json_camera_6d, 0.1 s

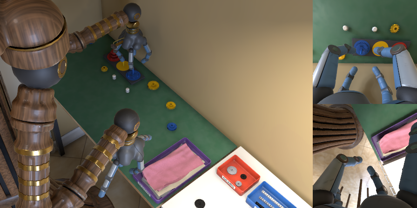R -110 231 1552, -6 63 78, 83 46 -31, 28, tips 0 -24 179, 146 0 157, 0 24 179, -146 0 158. L -115 -218 2064, -3 66 75, -100 -8 3, 80, tips 0 50 179, 49 0 179, 0 -50 178, -50 0 179. Base. Camera 2297, 3 -66 -75
{"right": {"position": [-0.110, 0.231, 1.552], "rotation": [0.550, -0.628, 0.550, 0.833, 0.459, -0.308], "gripper": 0.028, "thumb": [0.000, -0.024, 0.179], "index": [0.146, 0.000, 0.157], "middle": [0.000, 0.024, 0.179], "ring": [-0.146, 0.000, 0.158]}, "left": {"position": [-0.115, -0.218, 2.064], "rotation": [-0.075, 0.751, -0.656, -0.997, -0.077, 0.027], "gripper": 0.080, "thumb": [0.000, 0.050, 0.179], "index": [0.049, 0.000, 0.179], "middle": [0.000, -0.050, 0.178], "ring": [-0.050, 0.000, 0.179]}, "base": [0.000, 0.000, 0.000]}

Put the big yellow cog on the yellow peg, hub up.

{"right": {"position": [-0.110, 0.231, 1.552], "rotation": [0.550, -0.629, 0.550, 0.833, 0.460, -0.307], "gripper": 0.028, "thumb": [0.000, -0.024, 0.179], "index": [0.146, 0.000, 0.158], "middle": [0.000, 0.024, 0.179], "ring": [-0.146, 0.000, 0.157]}, "left": {"position": [-0.091, -0.197, 2.046], "rotation": [-0.076, 0.748, -0.659, -0.997, -0.076, 0.028], "gripper": 0.080, "thumb": [0.000, 0.050, 0.179], "index": [0.049, 0.000, 0.179], "middle": [0.000, -0.050, 0.178], "ring": [-0.050, 0.000, 0.179]}, "base": [0.000, 0.000, 0.000]}
